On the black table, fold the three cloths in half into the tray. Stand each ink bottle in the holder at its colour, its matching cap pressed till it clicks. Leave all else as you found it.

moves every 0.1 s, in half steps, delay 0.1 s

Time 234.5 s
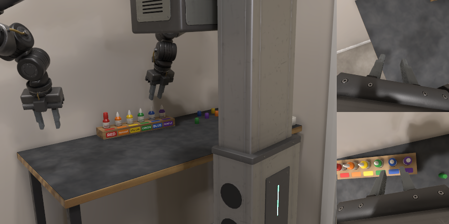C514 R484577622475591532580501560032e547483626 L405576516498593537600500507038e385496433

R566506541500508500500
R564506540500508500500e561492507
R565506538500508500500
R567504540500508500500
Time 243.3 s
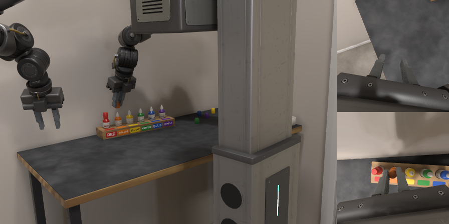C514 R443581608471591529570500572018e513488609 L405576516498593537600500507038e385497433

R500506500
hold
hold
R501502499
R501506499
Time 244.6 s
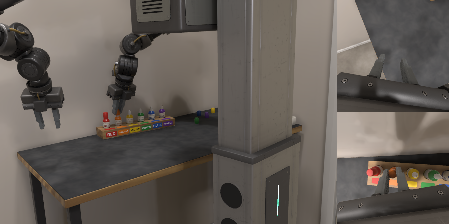C514 R443589608471591528569500572018e513492607 L405576516498593537600500507038e385497433

R503506500
R501504501
R500506500
R500508500
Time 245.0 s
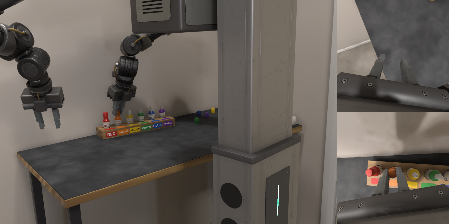C514 R443589608470591529569500572018e513493607 L405576516498593537600500507038e385497433

R501510501
hold
R501514501
hold
R501516501
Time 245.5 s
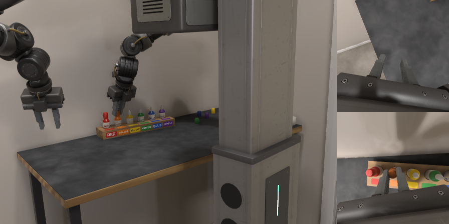C514 R443589607470591529569500572018e513493607 L405576515498593537600500507038e385497433

R501518501
hold
R501520501499500499500
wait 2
R501522501
R501524501
hold
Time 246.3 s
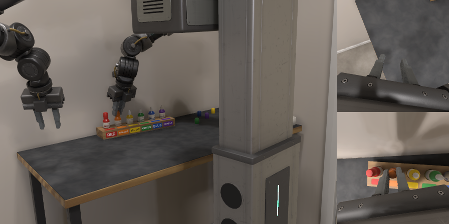C514 R442589608470591529569500572018e513494607 L405576515498593537600500507038e385497433

hold
R503526503
R503528503
R502528504
hold
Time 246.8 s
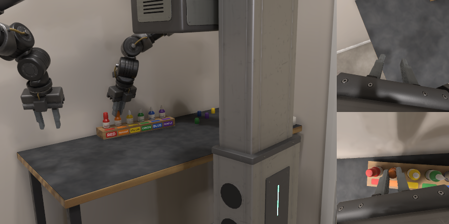C514 R442590607470591529569500572018e513494607 L405576515497593537600500507038e385497433

hold
hold
R503520503
R501512501
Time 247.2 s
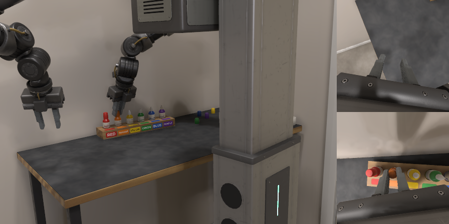C514 R442590607470591529569500572018e513494607 L405576515497593537600500507038e385497433

R501504501e497494500
R503498500e499492501
R503494500e499492501
hold
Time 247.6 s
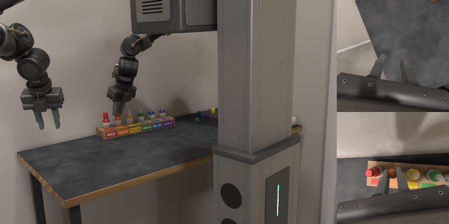C514 R443590608471591528569500572018e513493607 L405576516498593537600500507038e385497433

R500494500
hold
hold
hold
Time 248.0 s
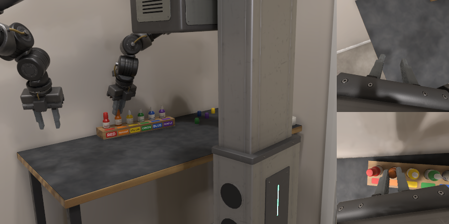C514 R443589608471591528569500572018e513492607 L405576516498593537600500507038e385496433

R500506500
R501508499500500500514
R501508499
hold
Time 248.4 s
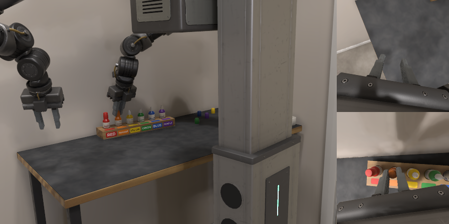C514 R443590607471591528569500572020e513493607 L405576516498593537600500507038e385496433

hold
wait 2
R503492497
R504484496
R507478495
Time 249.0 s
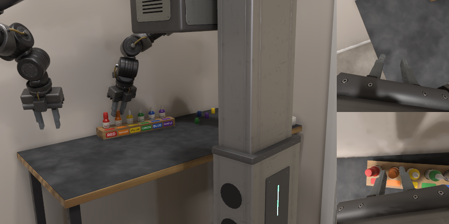C514 R443590607471591528569500572032e513493607 L405576516498593537600500507038e385496433

R510476492
R511472491
R509468490
R512470492
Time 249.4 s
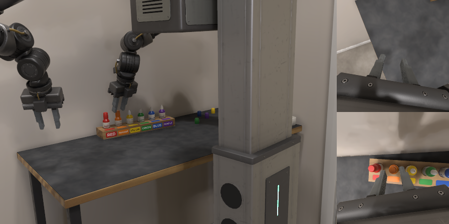C514 R445584606471591528569500572032e515490609 L405576516498593537600500507038e385496433

R515474495e509480514
R526476505e518480519
R536478511500502500500e527480524
R546484521
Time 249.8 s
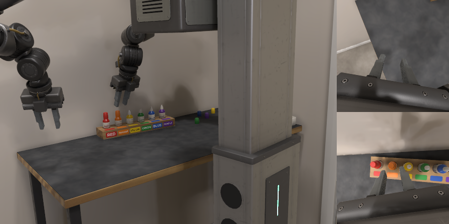C514 R448578605470591529569500572032e517486612 L405576516498593537600500507038e385496433

R549486526
R548492530500502500500
R547498532
R547502532499502499500
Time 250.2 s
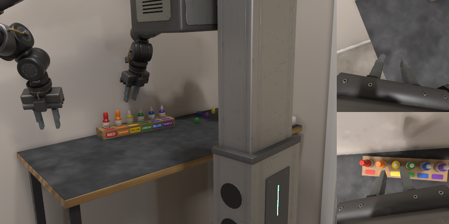C514 R458575610471591529570500571032e526484618 L405576516498593537600500507038e385496433

R548500533499502499500e546488523
R550502537
R550502537500502500500
R554504539500504500500
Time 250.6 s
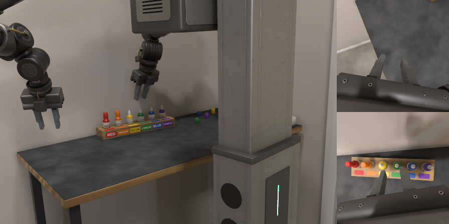C514 R468576617471591529571500570032e536482623 L405576516498593537600500507038e385496433

R554504539
R556504540499502499500e559494516
R557504541499502499500e557490514
R557504541500504500500e559490513
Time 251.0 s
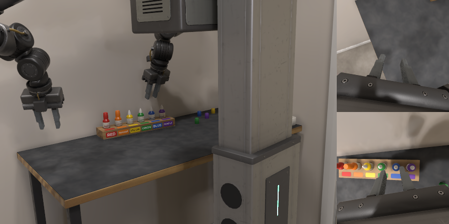C514 R479577625472592529572500569032e548482627 L405576516498593537600500507038e385496433

R559506543500504500500
R559504543
R559506543499504499500
R559506543
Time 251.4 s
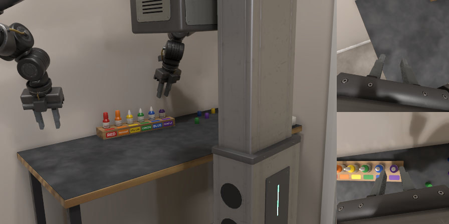C514 R491577634473592529574500567032e561480629 L405576516498593537600500507038e385496433

R557506544500504500500e555492502
R559506543e554490500
R560506544500504500500e552492499
R561508545e552496496
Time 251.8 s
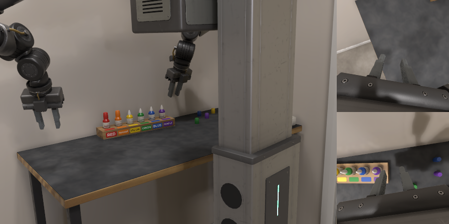C514 R503579643474592530576500566032e573479629 L405576516498593537600500507038e385496433

R563508547500504500500e551494495
R564510548
R564510548500504500500
R566510549499504499500
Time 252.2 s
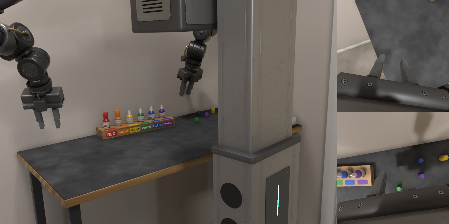C514 R516581652475592530577500564032e583478628 L405576516498593537600500507038e385496433

R566510547499504499500
R561512545
R559514546500504500500
R556514543e517498496
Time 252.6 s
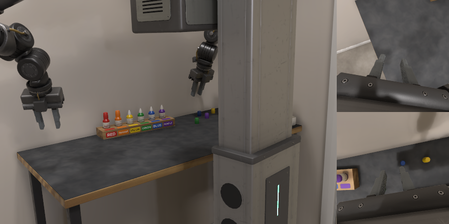C514 R530583662476592530579500562032e592478626 L405576516498593537600500507038e385496433

R551516539500502500500
R547516535500502500500
R544518532
R538518529500502500500
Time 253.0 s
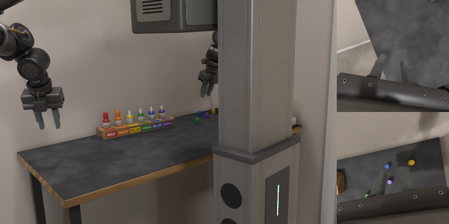C514 R541586670477593530580500560032e595479625 L405576516498593537600500507038e385497433

R532518527
R526518521
R522520517
R516526515
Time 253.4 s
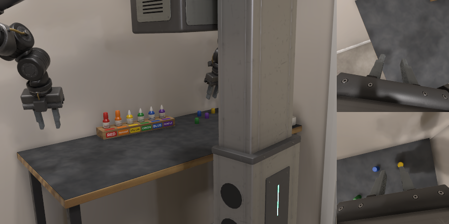C514 R548590676477593530580500560032e596481624 L405576516498593537600500507038e385497433

R512530516
R506536517
R501540514
R498538511
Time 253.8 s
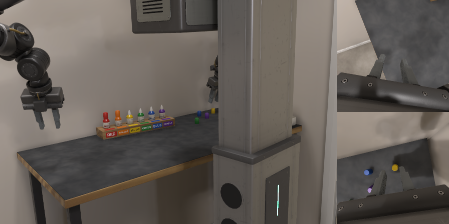C514 R550596680477593530580501560032e592486624 L405576516498593537600500507038e385497433

R496534507
R496530504
R499526501
R499524501
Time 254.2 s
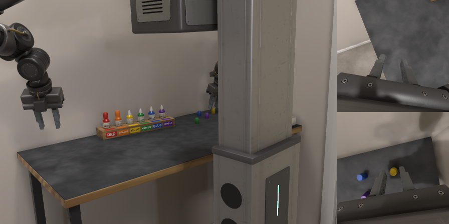C514 R550604681477593530580500560032e587493623 L405576516498593537600500507038e385497433

R499520501
hold
R500504500
hold
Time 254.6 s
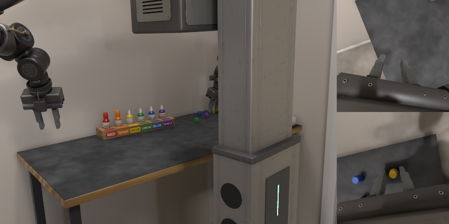C514 R550608682477593530580500560032e584496623 L405576516498593537600500507038e385497433

hold
hold
R500498500500502500468
hold
R500500500500500500500
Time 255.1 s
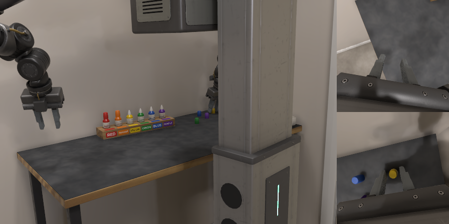C514 R549608682477593530581500559032e584497623 L405576516498593537600500507038e385497433

hold
hold
hold
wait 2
R500488500e500482506
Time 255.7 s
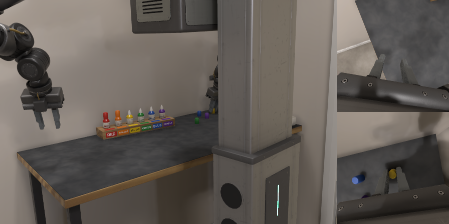C514 R549608682477593530581500559018e584497623 L405576516498593537600500507038e385497433

R500474500e509472508
R500464500
R501462499
R499460499
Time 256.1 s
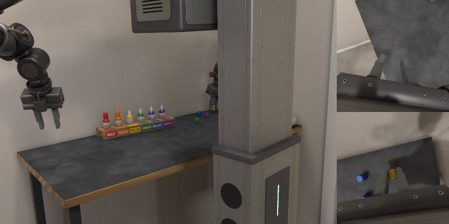C514 R550603681478593530581500559018e586492624 L405576516498593537600500507038e385496433

R497460497
R488460492500498500500
R482460484
R473458476
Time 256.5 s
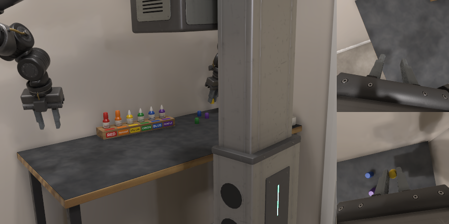C514 R548594680477592530580500560018e591486625 L405576516498593537600500507038e385496433

R465458470500498500500
R457462464e503470506
R453464460
R452472461499498499500
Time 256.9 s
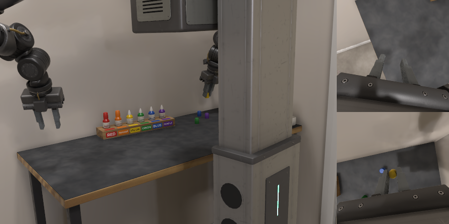C514 R540586674477592530580500561018e593479625 L405576516498593537600500507038e385496433

R452478461
R449482461499496501500
R447484460
R444484457500496500500
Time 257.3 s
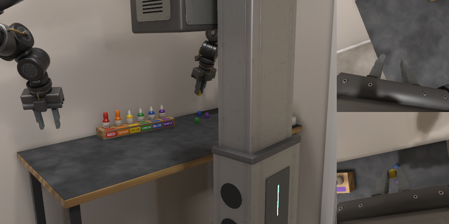C514 R530581666476593529578500562018e591477626 L405576516498593537600500507038e385496433

R441484454e465494509
R440486453500496500500e459496509
R437488453e457496509
R437490450500496500500
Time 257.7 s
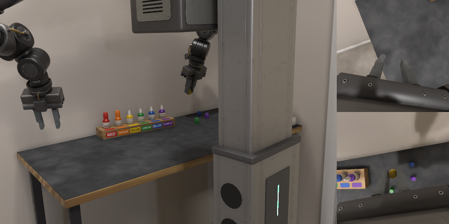C514 R518578656476593529577500564018e585476628 L405576516498593537600500507038e385496433

R436490452500496500500
R437492453
R437494453500496500500
R436494452500496500500e439504501
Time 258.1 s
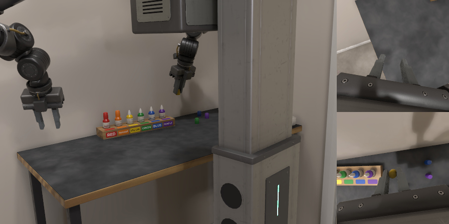C514 R504576647475593528576500566018e575477629 L405576516498593537600500507038e385497433

R437496453500496500500e438502500
R437496453e433506496
R439498455500496500500e437506494
R441498457e439506493
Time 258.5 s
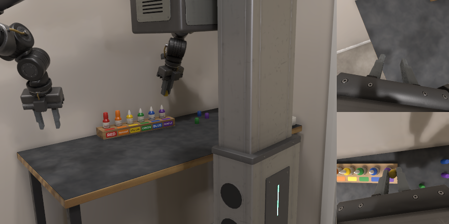C514 R491576637474593528574500567018e563478629 L405576516498593537600500507038e385497433

R441498457500496500500e439508490
R440498459500496500500e437506489
R442498460500496500500
R445498463
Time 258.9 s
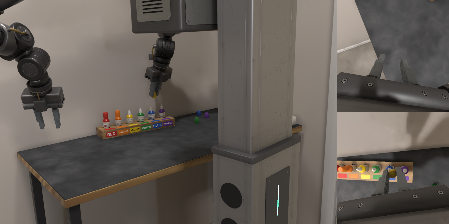C514 R479575628474593527572500570018e550479627 L405576516498593537600500507038e385497433

R446498464500498500500
R448498466500496500500
R449500467
R451502471500498500500e448502480
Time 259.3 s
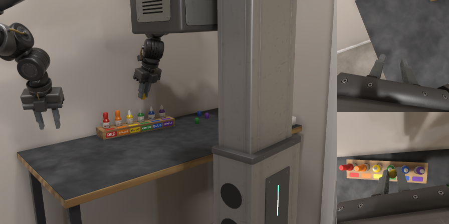C514 R468575621473593527570500571018e538481624 L405576516498593537600500507038e385497433

R451506474500498500500e448502477
R454508477
R461514480500498500500
R474520487
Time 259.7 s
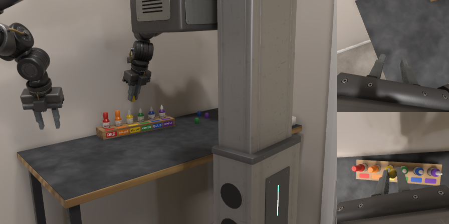C514 R458577616473593526570500572018e528482619 L405576516498593537600500507038e385496433

R485524492
R491528495
R494528497
R499520499
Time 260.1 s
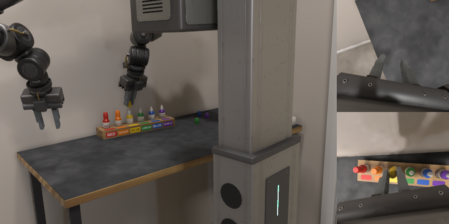C514 R454582614473593526569500572018e523486616 L405576516498593537600500507038e385496433

hold
hold
hold
R501502499
R501506499
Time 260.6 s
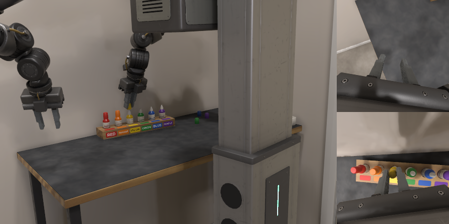C514 R454584614473593526569500572018e523488616 L405576516498593537600500507038e385496433

R500510500
R500512500
R500514500
R501514499
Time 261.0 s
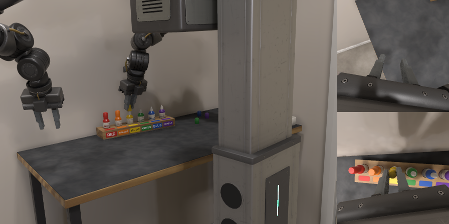C514 R454586614473593526569500572018e523489615 L405576516498593537600500507038e385496433

R500512500
R500510500
R500508500
R500508500
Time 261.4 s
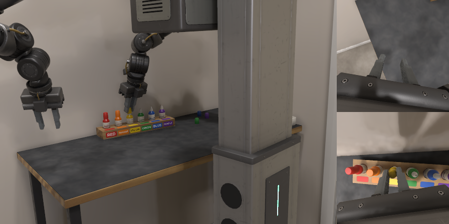C514 R454588614473593526569500572018e523491614 L405576516498593537600500507038e385496433

R500506500
R500506500
R501506501e497498500
R501510501
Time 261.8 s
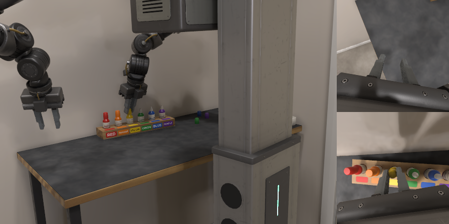C514 R454589614473593526569500572018e523491614 L405576516498593537600500507038e385496433

R501512501
R501514501
R500516503
R500520503
R500522503
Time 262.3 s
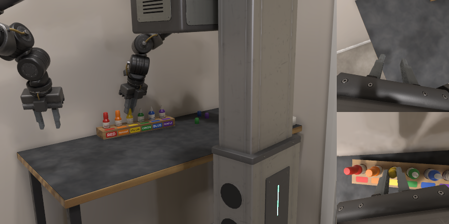C514 R454589614472592527569500572018e523491614 L405576515498593537600500507038e385497433

R500524503
hold
hold
R500524503
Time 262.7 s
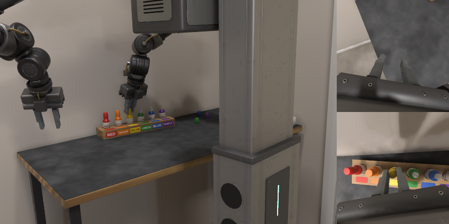C514 R454589614472592527569500572018e522491614 L405576515497593537600500507038e385497433

R500526503
hold
hold
hold
